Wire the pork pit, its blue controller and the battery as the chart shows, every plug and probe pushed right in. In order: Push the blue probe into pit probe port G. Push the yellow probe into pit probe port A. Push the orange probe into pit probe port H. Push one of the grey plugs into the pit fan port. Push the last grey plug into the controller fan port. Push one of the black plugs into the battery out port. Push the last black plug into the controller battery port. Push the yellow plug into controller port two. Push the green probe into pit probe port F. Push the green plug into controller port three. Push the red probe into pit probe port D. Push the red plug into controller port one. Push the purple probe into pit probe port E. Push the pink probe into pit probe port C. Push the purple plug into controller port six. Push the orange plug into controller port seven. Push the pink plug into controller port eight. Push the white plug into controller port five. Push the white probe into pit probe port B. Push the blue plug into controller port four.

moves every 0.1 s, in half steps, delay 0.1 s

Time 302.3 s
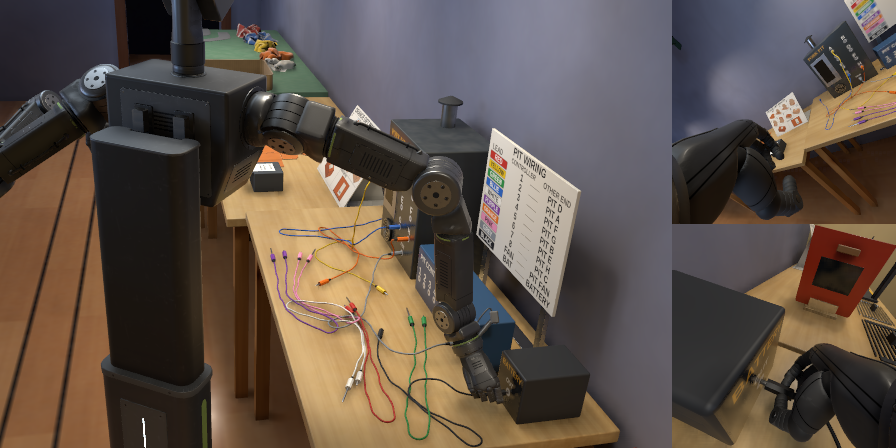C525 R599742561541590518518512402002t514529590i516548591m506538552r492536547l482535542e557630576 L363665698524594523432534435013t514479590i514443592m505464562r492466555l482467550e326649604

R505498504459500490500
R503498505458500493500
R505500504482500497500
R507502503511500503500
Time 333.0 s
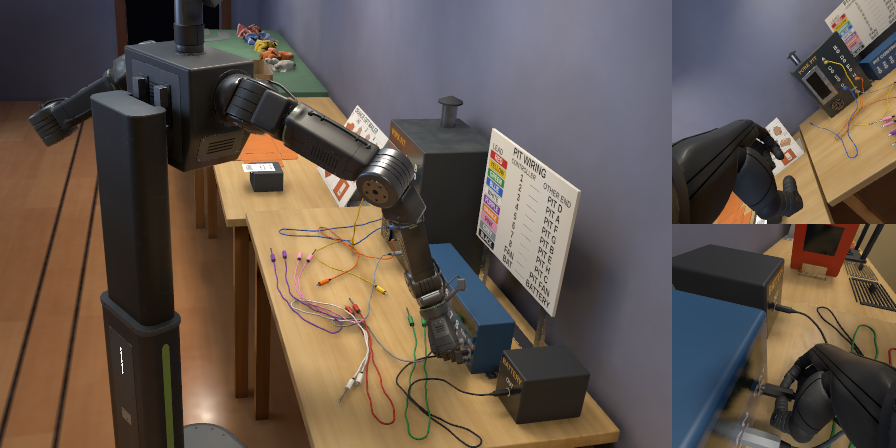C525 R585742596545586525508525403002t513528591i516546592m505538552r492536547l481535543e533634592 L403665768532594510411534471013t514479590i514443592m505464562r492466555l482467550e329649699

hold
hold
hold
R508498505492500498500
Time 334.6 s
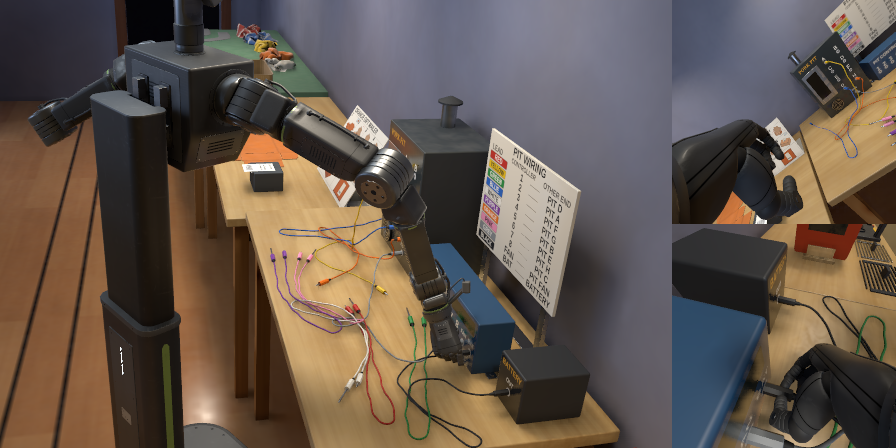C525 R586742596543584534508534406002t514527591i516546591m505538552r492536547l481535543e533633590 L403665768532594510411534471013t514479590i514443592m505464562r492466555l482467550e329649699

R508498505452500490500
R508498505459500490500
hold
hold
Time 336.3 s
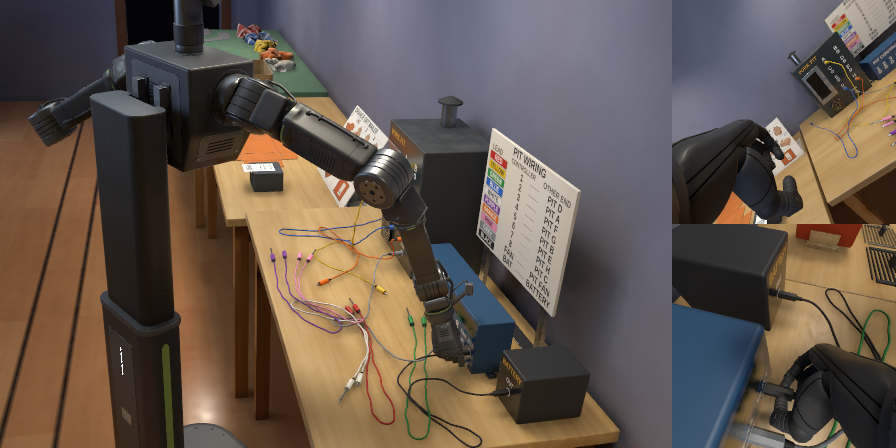C525 R586742597541579546506548412002t513527591i516546591m505538552r492536547l481535543e532632587 L403664768532594511411534471013t514479590i514443592m505464562r492466555l482467550e329649699

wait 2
R504500502t503510496i501492496
R505498501t499500500i500499500
Rt500499500i500501500
R504500502t501499500
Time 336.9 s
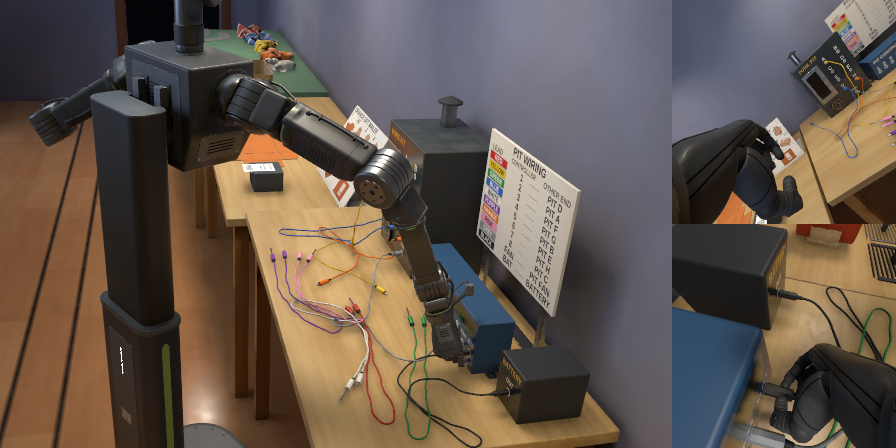C525 R586741597541579546506548413004t512526591i515547591m505538552r492536547l481535543e532632586 L403665768532594510411534471013t514479590i514443592m505464562r492466555l482467550e329649699

R498500501t501498500i500501500
Rt501497500i500502500
R495498499t501495500i500507500m500499504r500500502l501499502
Rt501497500i499507500m500499505r500499503l500499502
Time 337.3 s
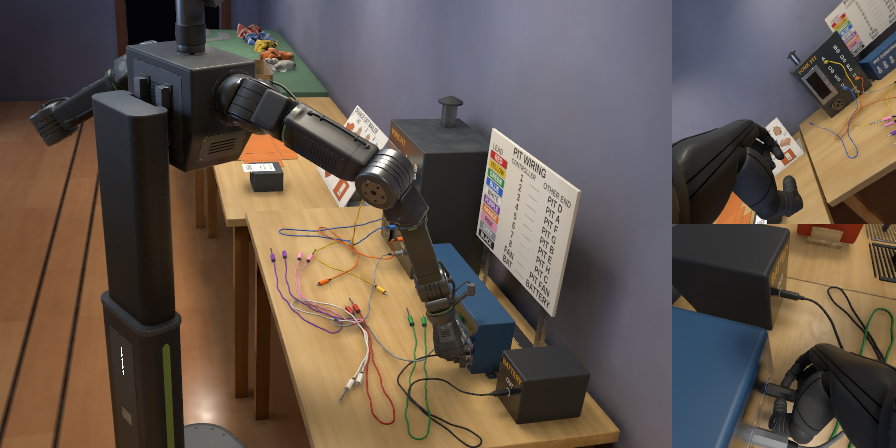C525 R586742597541579546506548413008t513523591i515550592m505538552r492536547l481535543e532632586 L404665768532594510410534471013t514479590i514443592m505464562r492466555l482467550e329649699

Rt501500500m500500505r500498506l500498504
Rt501502500i499501500m500500505l500499503
Rm500500505r500500503l500500503
Rr500500502
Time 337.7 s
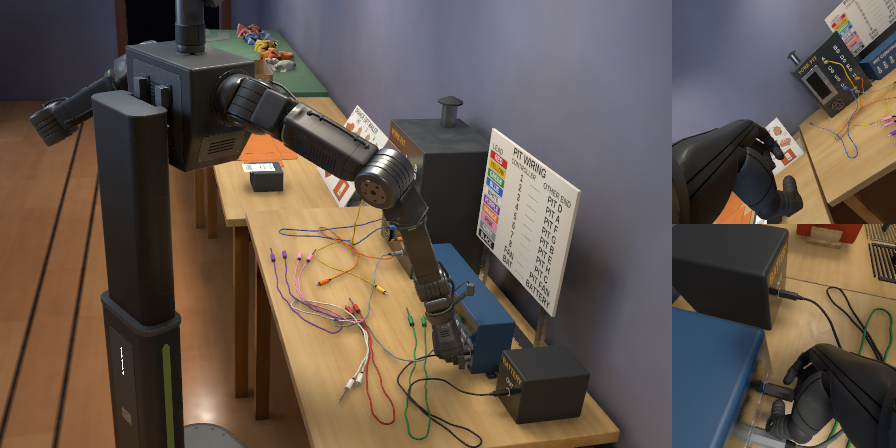C525 R586742597541579546506548413011t514522591i514556592m505537559r492534553l482533547e532632586 L404665768532594510410534471013t514479590i514443592m505464562r492466555l482467550e329649699

R497494499503504501500r500500502 L501496502496498500500
R495488499507510500500m500500501l501500501 L508492505492496502500e503502520
R489476497513522499500r500500501l501499502 L525490506480490505500e510506543
R481460495521536499500r500500501 L547494509468486510500e511500573
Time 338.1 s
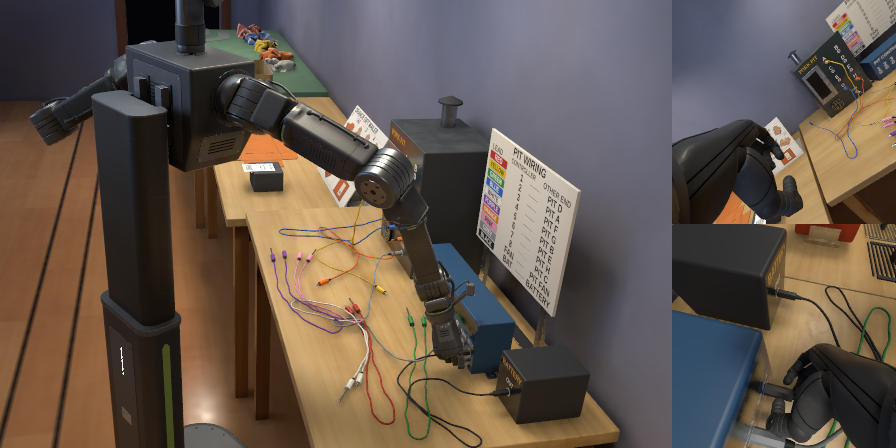C525 R586741597542578547503550414010t514523591i514555592m506537562r492534555l482534549e531630584 L404664768531595508411532469013t514479590i514443592m505464562r492466555l482467550e329649702

R474448499528548500500 L571506506461482512500
R470440504533556501500 L590528497459480513500
R466438514538558500500t500499500i500501500 L599546486461478512500
R463438520539560502500 L602560475466478509500
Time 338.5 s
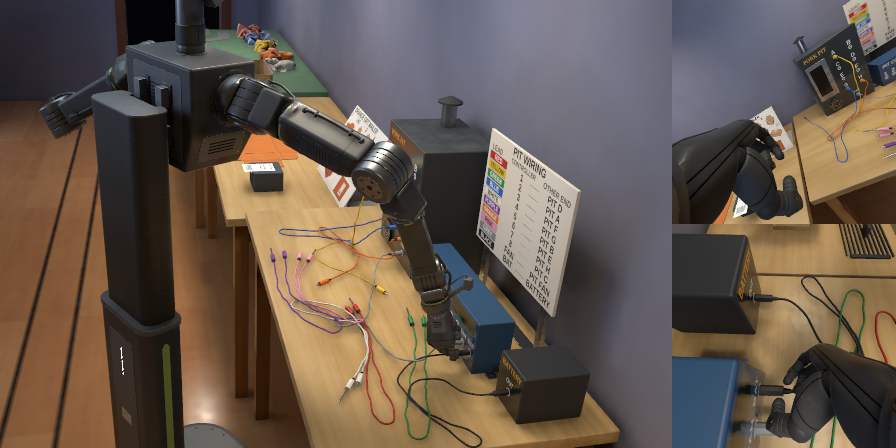C525 R582732597555571545481563424010t514523591i514555592m506536562r492534556l482533550e528623575 L416666768525596490413518455013t514479590i514443592m505464562r492466555l482467550e332647718

R460440527540560504500t500498500i500502500 L601568467472480508500
R457442533539560507500 L598572461477482505500
R455442537538560509500 L596576458482484501500
R453442542538560512500 L592576456485486502500e561550535
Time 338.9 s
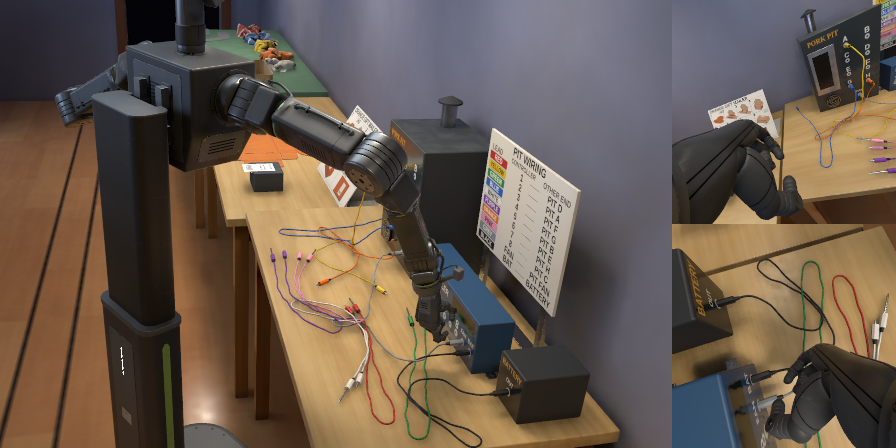C525 R576722601568563538458576450013t514521591i514557592m506537562r492534556l482533550e524616568 L433677763522595477418505443013t514479590i514443592m505464562r492466555l482467550e338647730

R453440545539560514500 L591578454487490501500e571570517
R452440548537560515500 L591578454488492500500
R450440549538560517500 L590578452490494499500
R450438549537560519500 L592580451492496498500
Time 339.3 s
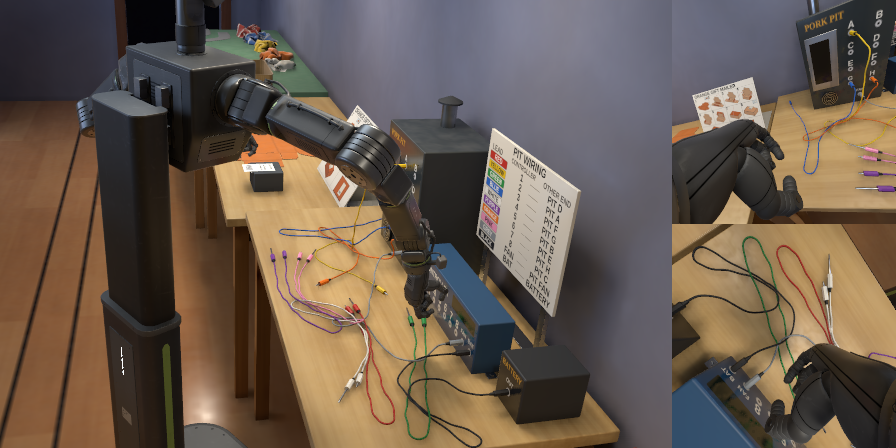C525 R569713608574561527441579484013t514521591i514558592m506537562r492534556l482533550e520612563 L448690756522593471422499438013t514479590i514443592m505464562r492466555l482467550e350659732

R449436547537558519500 L589578450493496497500
R451434546539558521500 L585578451493498497500
R452434543537558522500 L572568456
R452432541538558524500e466484471 L555554464
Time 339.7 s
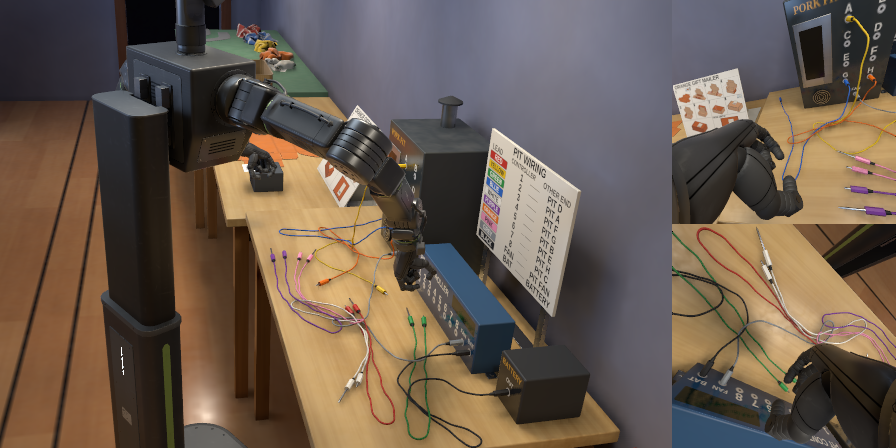C525 R561702615575565515433571522013t514521591i514558592m506537562r492534556l482533550e515608558 L463703748523591467423496436013t514479590i514443592m505464562r492466555l482467550e363670727

R456432539537556527500e463488471 L537534475499502498500
R456430536538556528500e458490469 L518518487
R457430533538556528500
R459432529537554529500
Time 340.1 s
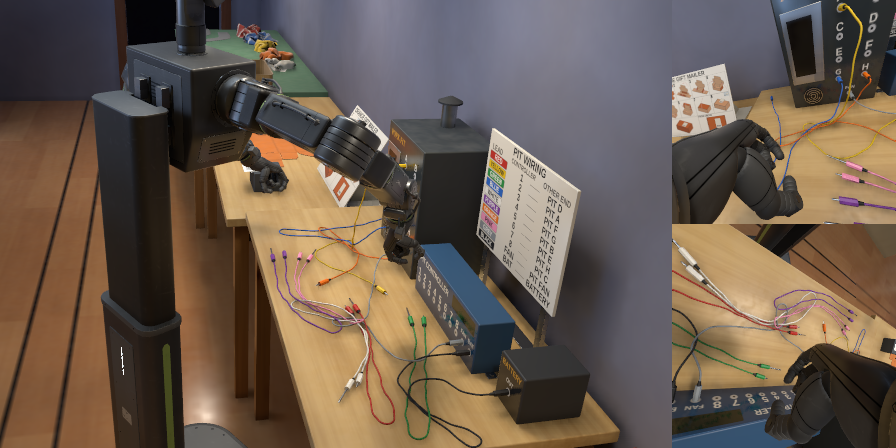C525 R554691621568573506437553556013t514521591i514558592m506537562r492534556l482533550e508606553 L469709745523591466422496437013t514479590i514443592m505464562r492466555l482467550e368673725

R462432526538554531500
R466436521538554531500
R468436517538554531500
R470440511536554532500
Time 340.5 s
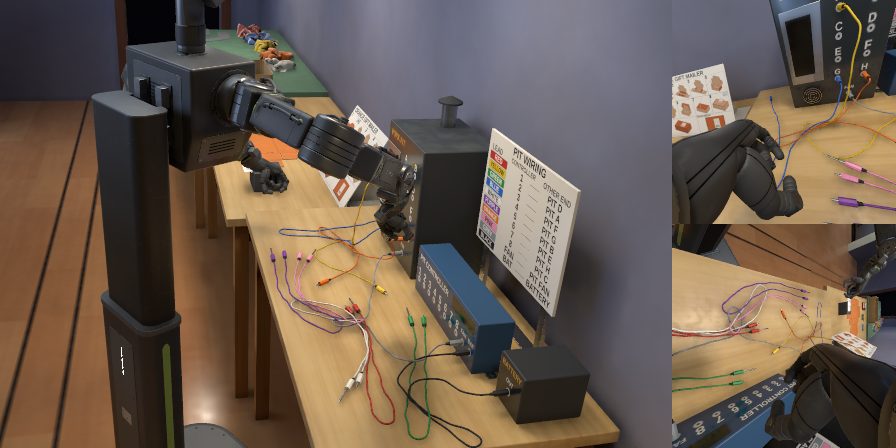C525 R548681625556583503452529583013t514521591i514558592m506537562r492534556l482533550e501604549 L469709745523591466422496437013t514479590i514443592m505464562r492466555l482467550e368674725

R474444507537552534500e448500476
R476448503537552534500
R478454499537552534500
R482458497537552534500
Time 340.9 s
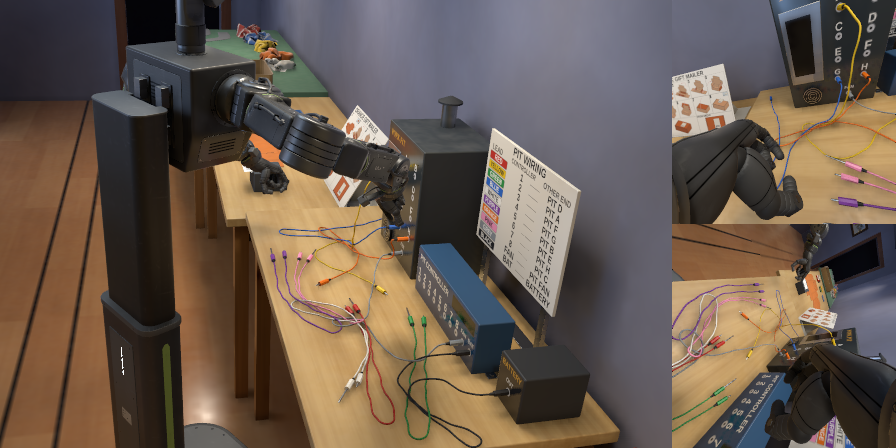C525 R543672626540591506477504597013t514521591i514558592m506537562r492534556l482533550e492603545 L469709745523591466422496437013t514479590i514443592m505464562r492466555l482467550e368673725

R486462492539550533500
R489468486540550534500
R491476482540548534500
R494484478537546534500
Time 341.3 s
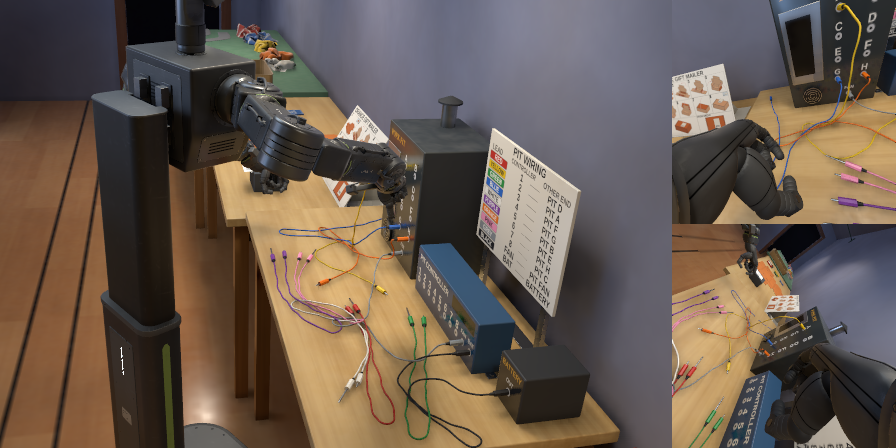C525 R541666625525595517507481598013t514521591i514558592m506537562r492534556l482533550e483604542 L469709745523591466422496437013t514479590i514443592m505464562r492466555l482467550e368673725

R495490477532540530500
R497494480526530524500
R499498487517520516500
R499498494
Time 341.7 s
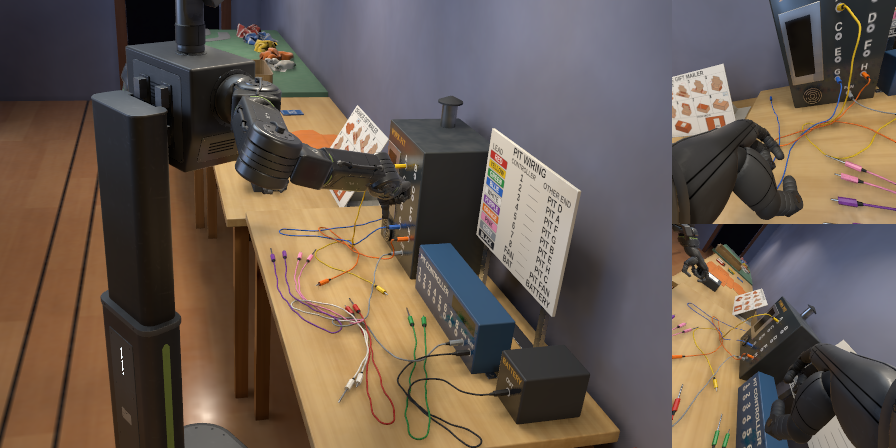C525 R540664622514594530532467589013t514521591i514558592m506537562r492534556l482533550e476608541 L469709745524591466422497437013t514479590i514443592m505464562r492466555l482467550e368673725

hold
hold
hold
B500498500
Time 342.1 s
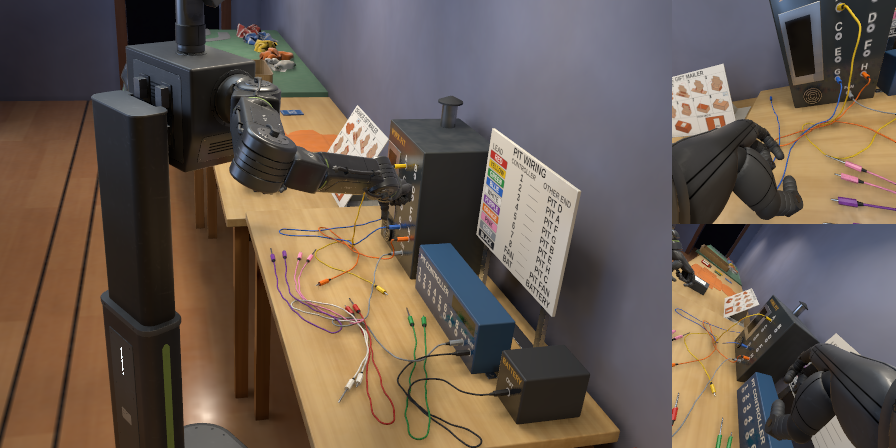C525 R540664622513594531535466587013t514521591i514558592m506537562r492534556l482533550e475608541 L469709745524591466422496437013t514479590i514443592m505464562r492466555l482467550e368673725

B501490500
B503479500
B504468500
B506459500
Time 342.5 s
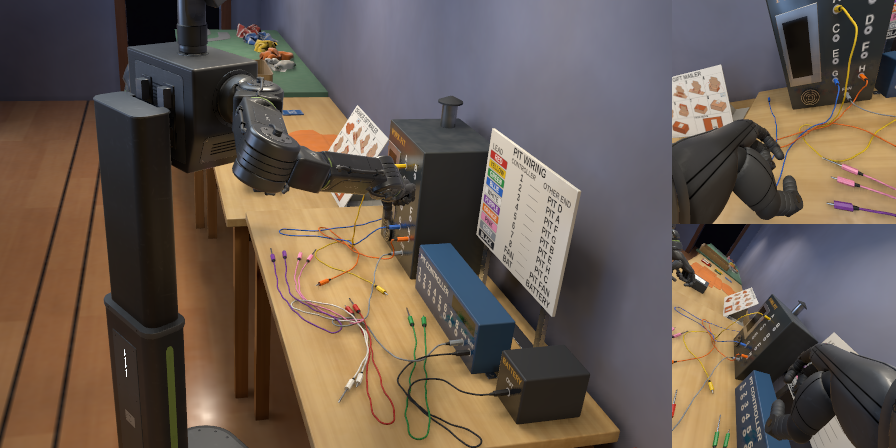C525 R545664618513594531535466587013t514521591i514558592m506537562r492534556l482533550e481608536 L474709740524591466422497437013t514479590i514443592m505464562r492466555l482467550e374673720

B507451501
B507445501
B507441500
B508439500
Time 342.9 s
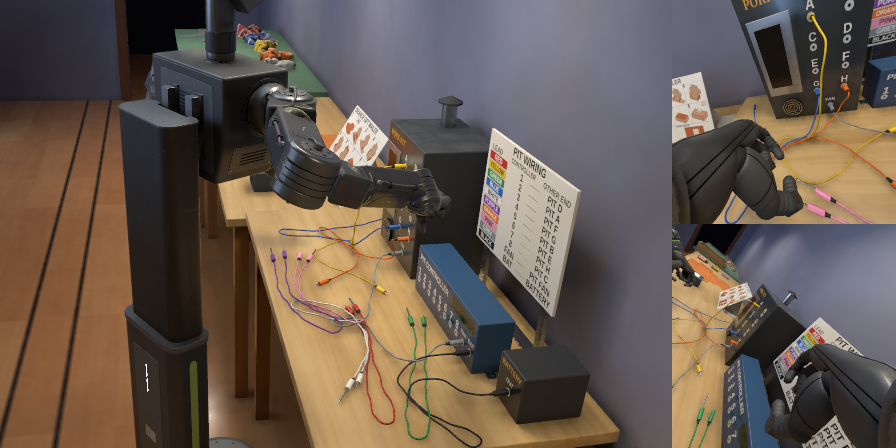C525 R564664603513594531535466587013t514521591i514558592m506537562r492534556l482533550e499608522 L492709725524591466422496437013t514479590i514443592m505464562r492466555l482467550e391673705

B508440500
B508443500
B507449500
R495498503 B506456501
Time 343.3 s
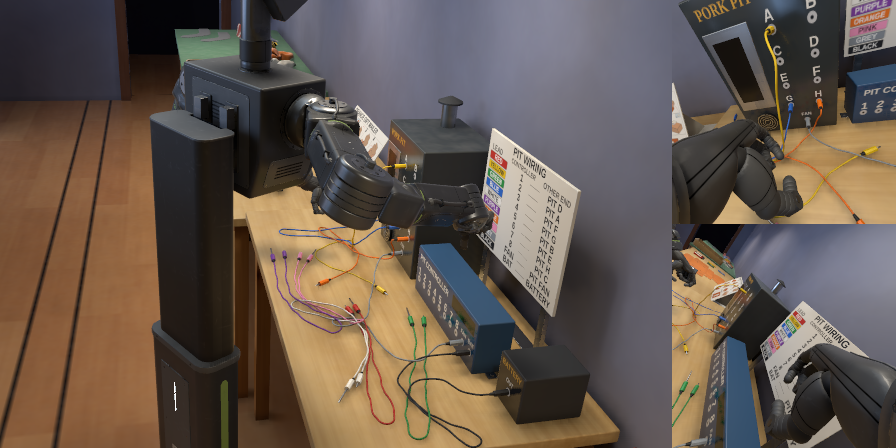C525 R583665587513594531535466587013t514521591i514558592m506537562r492534556l482533550e518608506 L512709710523591466422496437013t514479590i514443592m505464562r492466555l482467550e410673690

B504464501
B503474500
B502485500
hold
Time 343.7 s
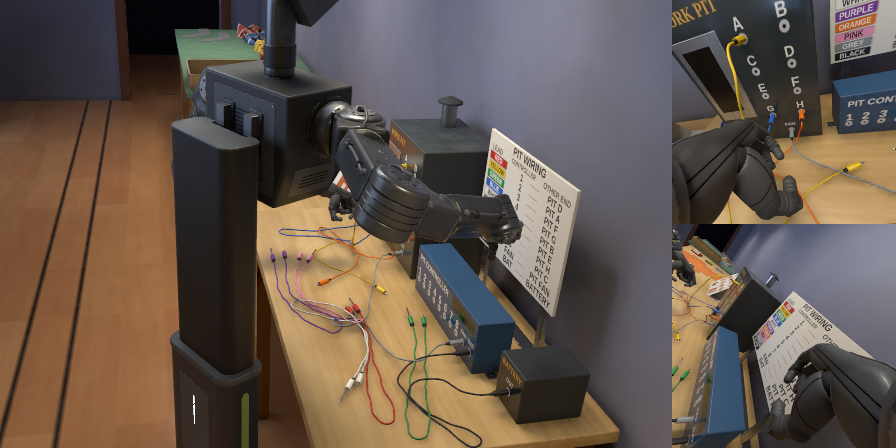C525 R592665579513594532535466587013t514521591i514558592m506537562r492534556l482533550e527608499 L520709702523591466423496437013t514479590i514443592m505464562r492466555l482467550e418673683

R493496504500500500500
hold
hold
hold
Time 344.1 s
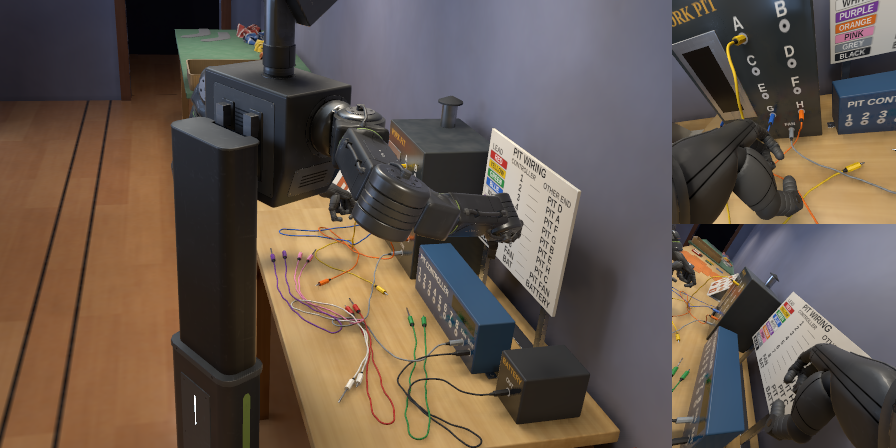C525 R591664580513594531535466587013t514521591i514558592m506537562r492534556l482533550e527608499 L519709703524591466423496437013t514479590i514443592m505464562r492466555l482467550e419673683

hold
hold
hold
hold
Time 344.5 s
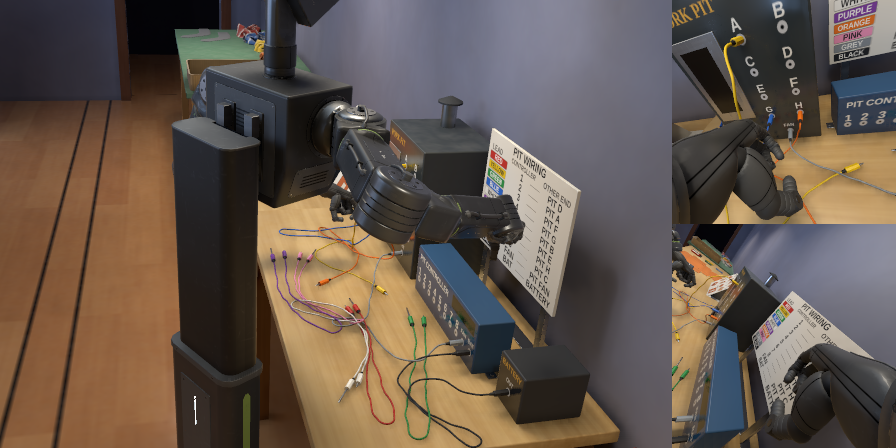C525 R591664580512594532535466587013t514521591i514558592m506537562r492534556l482533550e527608499 L520709703524591466423496437013t514479590i514443592m505464562r492466555l482467550e419673683

L507510496
L521524488499502498500
L541546475496502498500
L558566465496504498500
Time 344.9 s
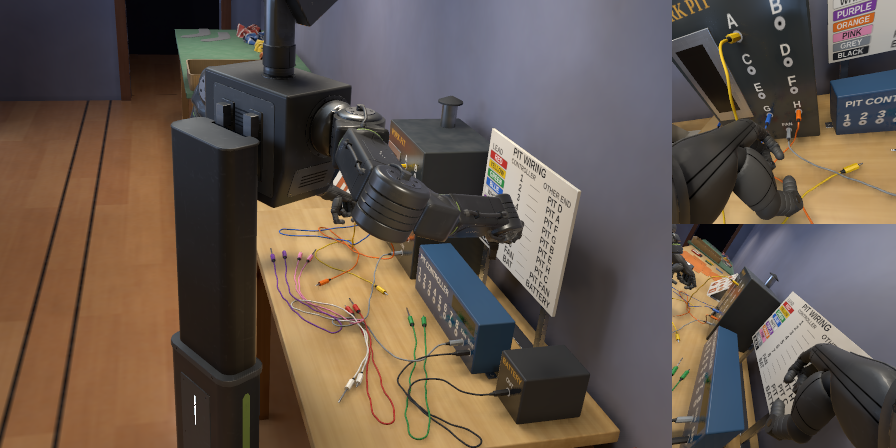C525 R591664580513594532535466587013t514521591i514558592m506537562r492534556l482533550e527608499 L523712701524591465422497437013t514479590i514443592m505464562r492466555l482467550e422675681

L568586458495506496500
L570596457494510494500
L563604462495512491500
L550604467494516490500
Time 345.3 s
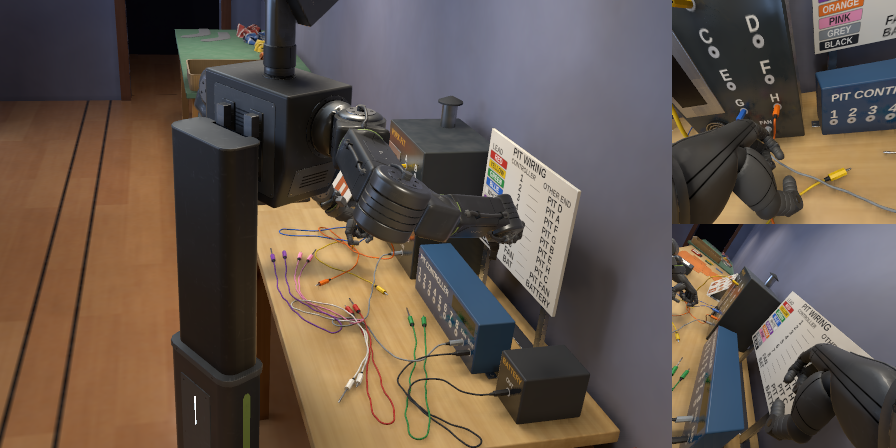C525 R591664580513594531535466587013t514521591i514558592m506537562r492534556l482533550e527608499 L534728694524589461419496441013t514479590i514443592m505464562r492466555l482467550e433679678

L533588478497516490500
L516566488499512491500
L505538497500508493500
hold
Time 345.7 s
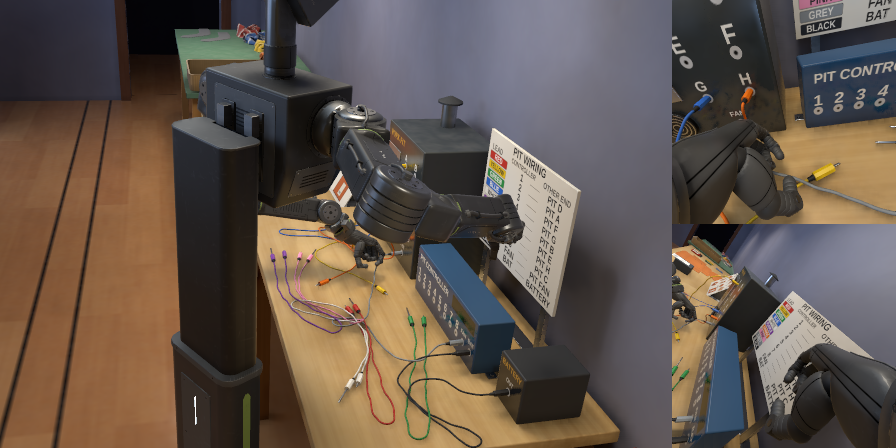C525 R591664580513594531535466587013t514521591i514558592m506537562r492534556l482533550e527608499 L539740691525587457415499448013t514479590i514443592m505464562r492466555l482467550e439679679

hold
hold
hold
L508506486501498502500
L519512470505496504500
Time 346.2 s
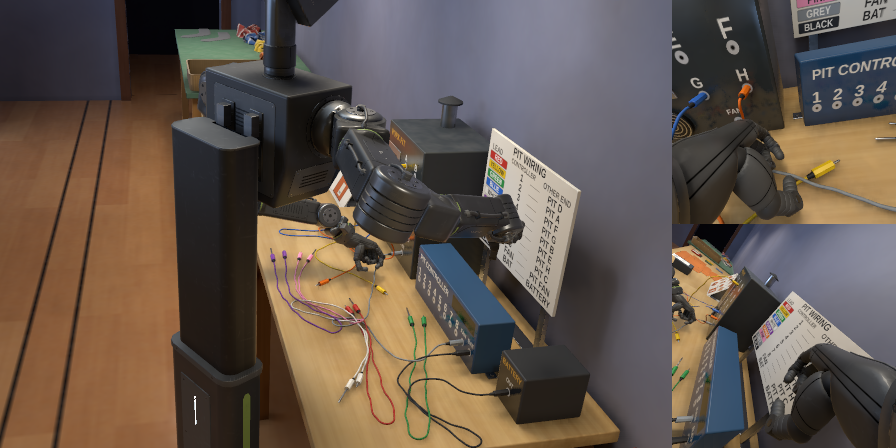C525 R591664580513594532535466587013t514521591i514558592m506537562r492534556l482533550e527608499 L539741691526587457414500449013t514479590i514443592m505464562r492466555l482467550e440679679

L533522447509494506500
L546526433512492509500
L545530431512492509500
L537532442511492507500
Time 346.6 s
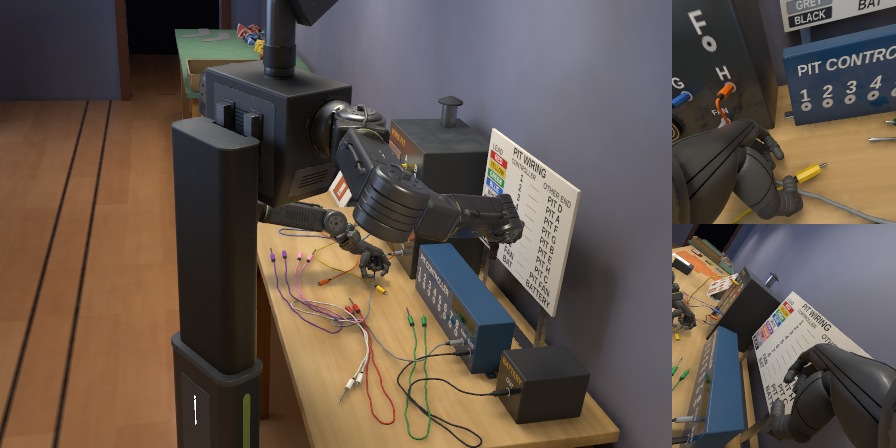C525 R591664580513594531535466587013t514521591i514558592m506537562r492534556l482533550e527608499 L545744683524589462416500446013t514479590i514443592m505464562r492466555l482467550e447683669

L522532463
L508530483
L497524502499500498500
L488516512496500498500
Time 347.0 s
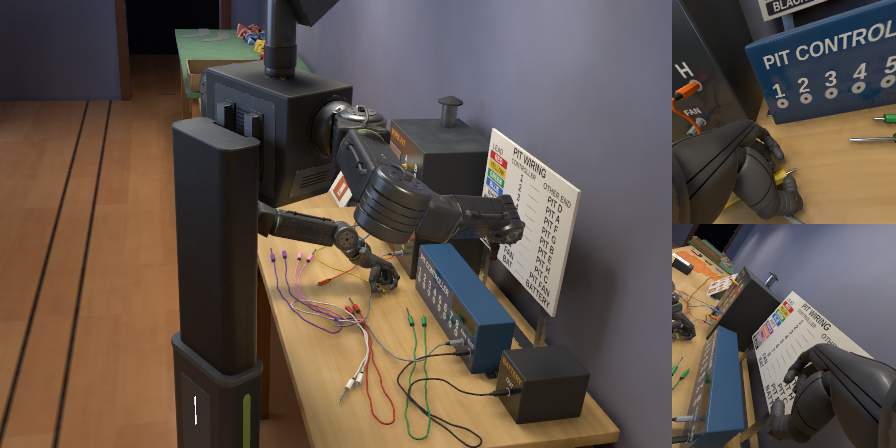C525 R591664580513594532535466587013t514521591i514558592m506537562r492534556l482533550e527608499 L549750677523591466417500444013t514479590i514443592m505464562r492466555l482467550e451683664

L482508520491500494500
L479504522489500493500
L480502521488500491500
L482500520489500493500
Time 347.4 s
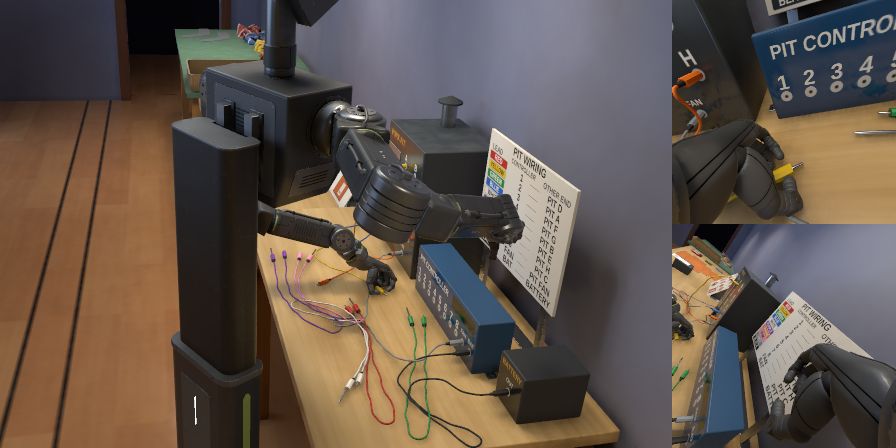C525 R591664580513594532535466587013t514521591i514558592m506537562r492534556l482533550e527608499 L547751680526589462417500444013t514479590i514443592m505464562r492466555l482467550e449683669

Li500499500
hold
hold
L498500501
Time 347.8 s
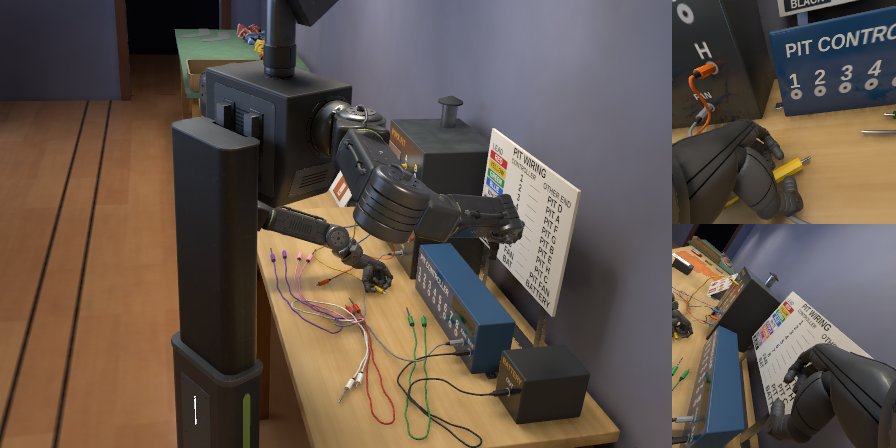C525 R591664580513594532535466587013t514521591i514558592m506537562r492534556l482533550e527608499 L545751682528587459417500444013t514479590i514442591m505464562r492466555l482467550e448682672

hold
hold
L494500501499494498500
L491502501499488498500
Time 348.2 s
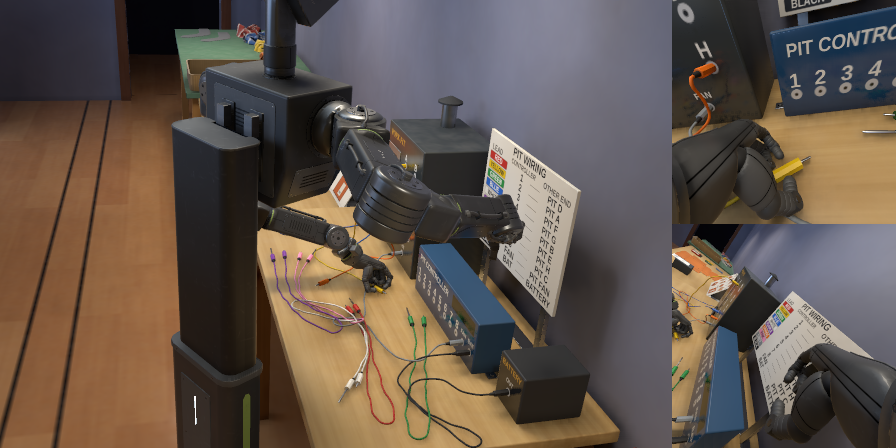C525 R591664580513594532535466587013t514521591i514558592m506537562r492534556l482533550e527608499 L545751682528587459417500444013t514479590i514442591m505464562r492466555l482467550e447682672

L488502500499484498500
L487502501502482499500
hold
L493502500500492500500
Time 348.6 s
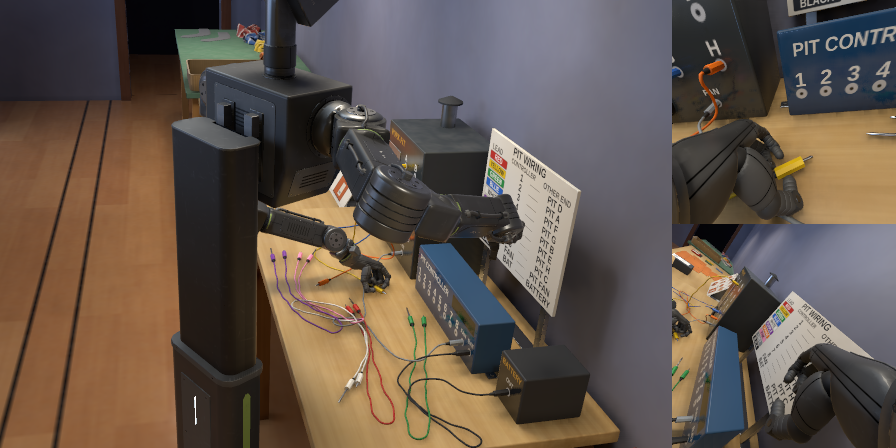C525 R591664580513594532535466587013t514521591i514558592m506537562r492534556l482533550e527608499 L544751682532586461422500437013t514479590i514442591m505464562r492466555l482467550e446683666

hold
hold
Lt499501501
Li499500501
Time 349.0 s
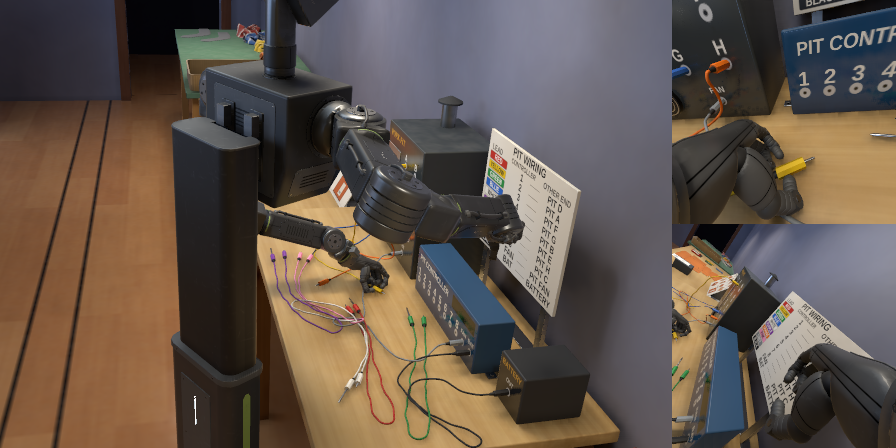C525 R591664580513594532535466587013t514521591i514558592m506537562r492534556l482533550e527608499 L544751682533586462424500435013t515478590i514442591m505464562r492466555l482467550e446683665

Lt500496501i500505501
hold
Lt500496500i501505500
Lt500497500i501505500
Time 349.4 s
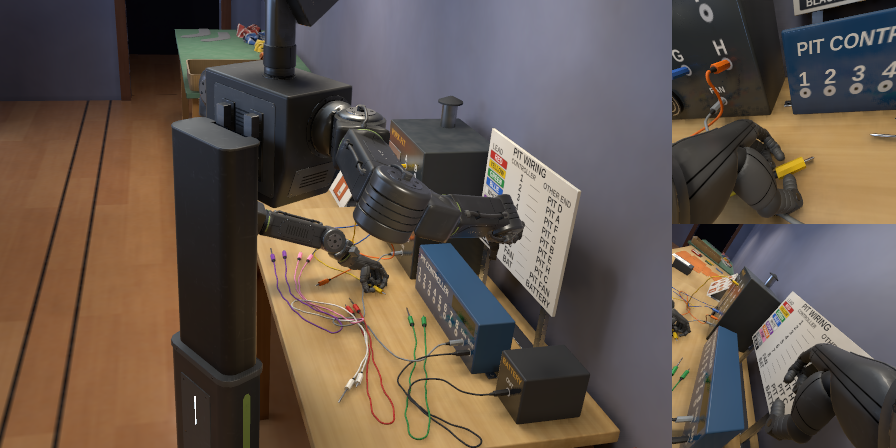C525 R591664580513594532535466587013t514521591i514558592m506537562r492534556l482533550e527608499 L543751682533586462424500435008t515476591i515446592m505464562r492466555l482467550e446684665

Li501505500
L498500501t499498500i500505500
Lt499499500i500505500
Lt499499499i500502499
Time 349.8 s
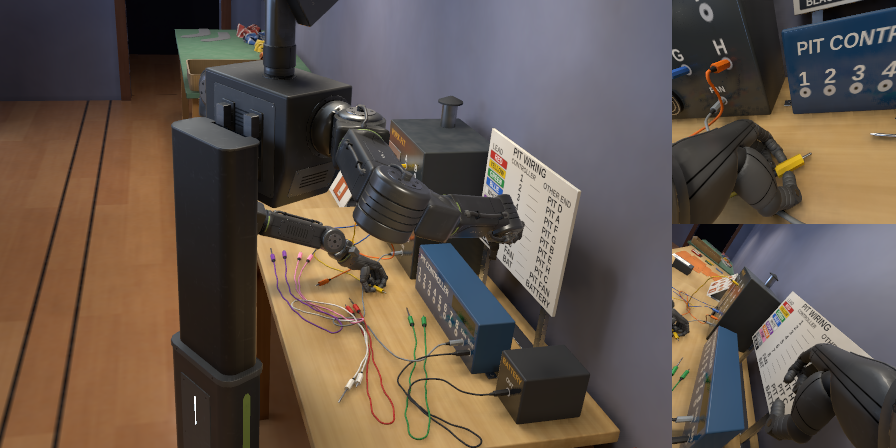C525 R591664580513594532535466587013t514521591i514558592m506537562r492534556l482533550e527608499 L543751682533586462424500435004t515474591i515451592m505464562r492466555l482467550e446684665

Lt500495498i501505497m500500498r500500498l500500498
Lt500494498i501506497m500500497
Lt500495498i501505498r500500497
Lt500497499i501503499m500500497l501500498
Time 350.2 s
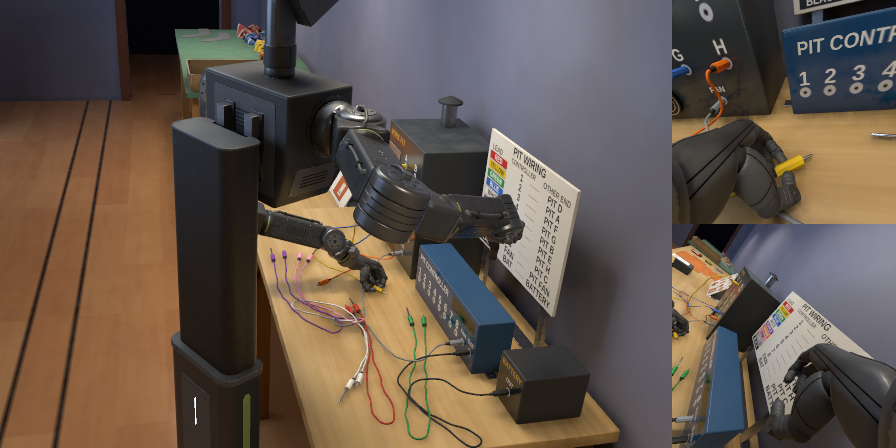C525 R591664580513594532535466587013t514521591i514558592m506537562r492534556l482533550e527608499 L543751682533586462424500435003t515474590i515453592m505464560r492466554l482467548e445684665

Lr500500498
Lm500500498r500499498l500499498
hold
hold
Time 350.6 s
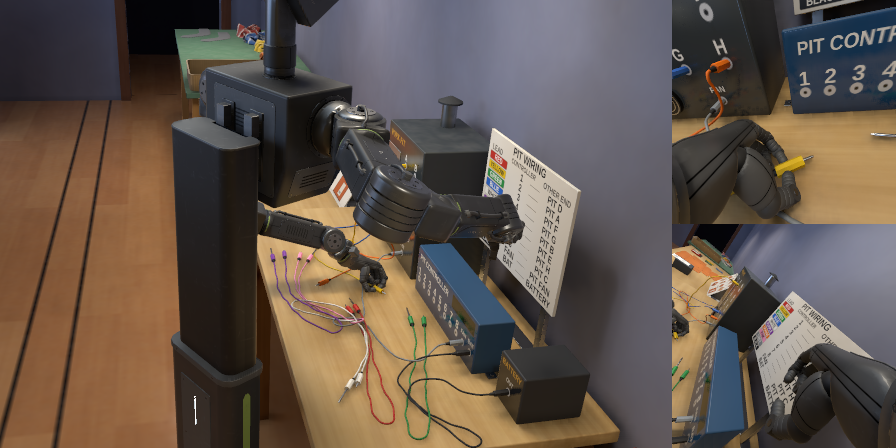C525 R591664580513594532535466587013t514521591i514558592m506537562r492534556l482533550e527608499 L543751682533586462424500435003t515474590i516452592m505464557r492465551l482466546e446684665

L498496501495502496500t500494498i500506497
L498492501489504493500t500492497i501508496m500499498r500500499l500500499
L497484502481506488500m500500498r500500498l500499498
L496476505472510484500t501491497i502508496m500500498
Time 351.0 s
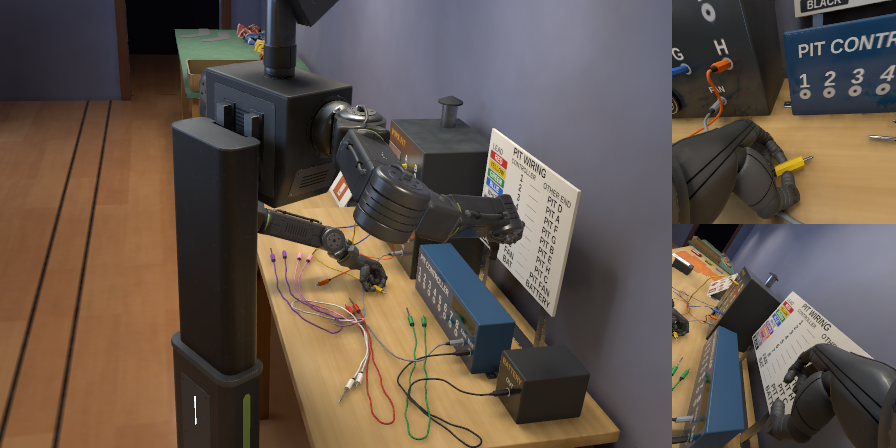C525 R591664580512594532535466587013t514521591i514558592m506537562r492534556l482533550e527608499 L544750682534583457423499437003t514473590i516453592m505463556r492465550l482466545e445683669

L494472506467510485500t502490496i502510495m500500498r499499498
L492468510465510484500t502488494i502511493l500500499
L492462510464510487500t502486493i500513492
L492454510464510487500t502485492i500514490m500499499r500499499
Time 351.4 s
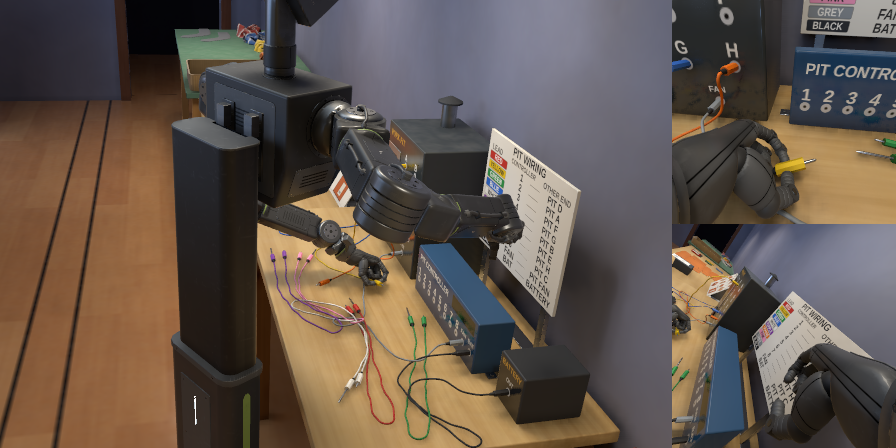C525 R591664580513594532535466587013t514521591i514558592m506537562r492534556l482533550e527608499 L543745682538571441419495442002t514473590i515453592m505463554r491464548l482465543e443678682

L493438504460510492500t503483491i504516489
L492422502455510495500
L493410497452506506500
L490406492452502517500e481466558
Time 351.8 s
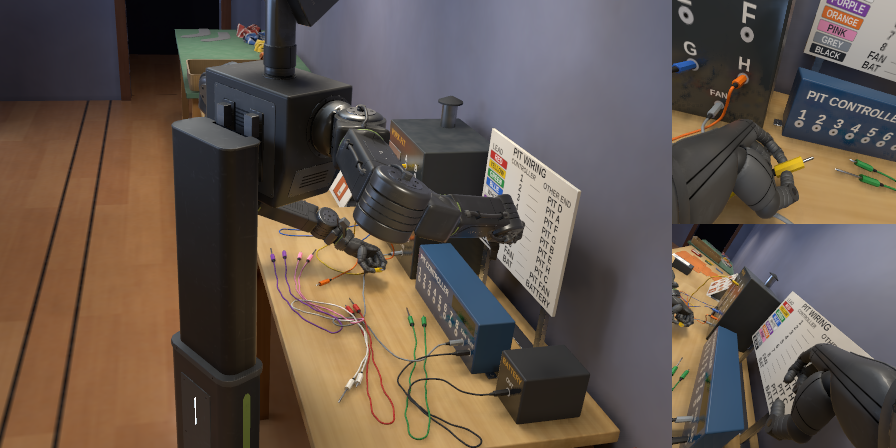C525 R591664580512594532535466587013t514521591i514558592m506537562r492534556l482533550e527608499 L542733682537554424416484448002t514472590i515453592m505462553r491464547l482465543e441676688

L493410488458498530500
L495420484463494539500
L500432481467490546500
L504444479470488551500
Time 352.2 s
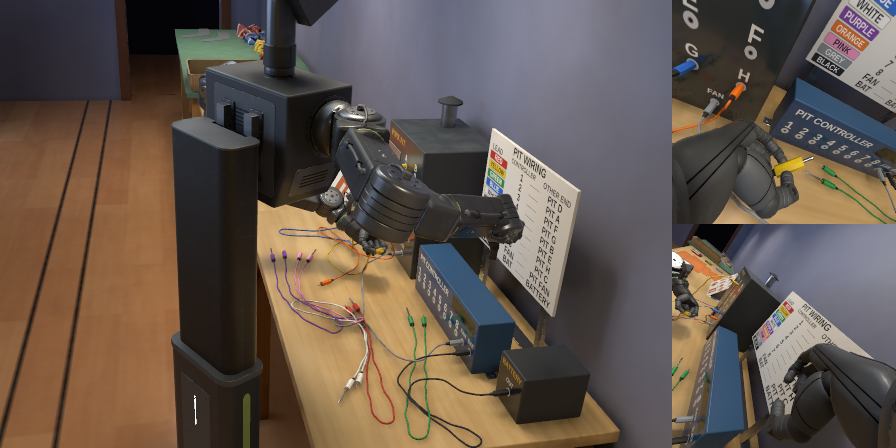C525 R591664580513594532535466587013t514521591i514558592m506537562r492534556l482533550e527608499 L541719679530542414423457452002t514472590i515453592m505462553r491464547l482465543e439669698

L508456479474484558500
L514468480476480561500
L520484479481474561500
L525502476484466559500
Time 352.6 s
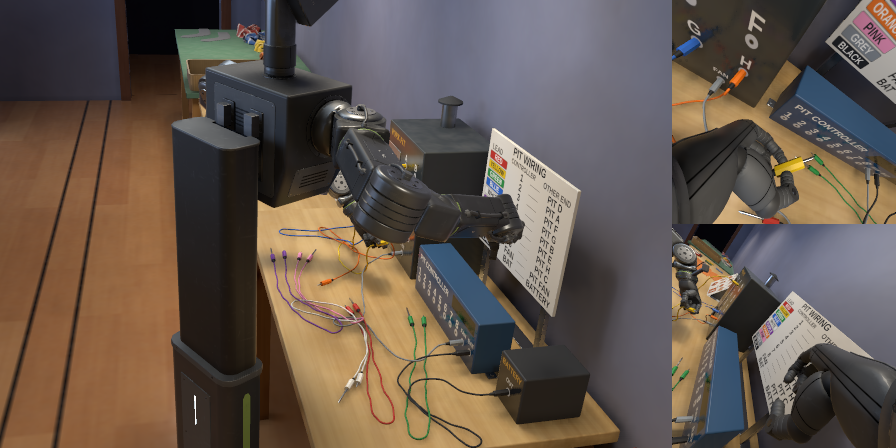C525 R591664580513594532535466587013t514521591i514558592m506537562r492534556l482533550e527608499 L544713676526538411448428454002t514472590i515453592m505462553r491464547l482465543e445666702

L531524474491458550500
L537546473498448543500
L540568473505442532500
L543586474514436522500
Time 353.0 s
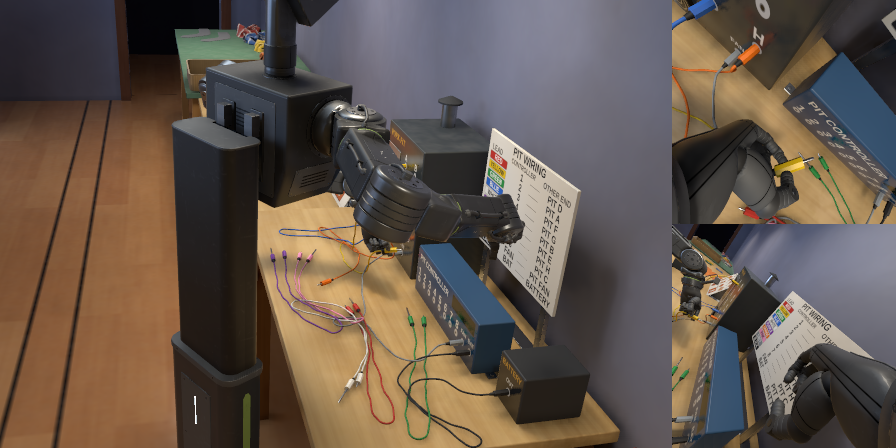C525 R591664580513594531535466587013t514521591i514558592m506537562r492534556l482533550e527608499 L550720672539543418482417447002t514472590i515453592m505462553r491464547l482465543e454669698

L544598476517436513500
L543600478520440509500
L537586484516450507500
L526566489510464505500
